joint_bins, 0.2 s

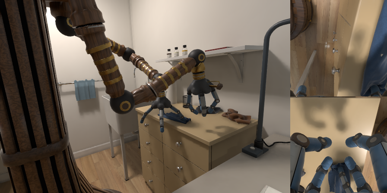R joints -34 15 44 110 -9 -110 -148, 635 -272 255, 17 0 -99, -69 71 -12, 48, tips 0 -34 178, 34 0 179, 0 34 178, -34 0 179. L joints 16 71 -120 97 62 -65 -35, 535 -37 144, 5 2 -100, 61 79 5, 195, tips 0 137 158, 138 0 162, 0 -138 162, -137 0 162. Torso joints 463. Base. Camera 0 -781 494, 48 86 -18, 86 -50 -7

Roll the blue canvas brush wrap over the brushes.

128 128 128 128 128 128 128 63 128 128 128 128 128 128 128 128 128 128 128 128 127 128 128 127 128 128 126 255 128 128 128 128 128 128 128 128 128 128 128 128 128 128 128 128
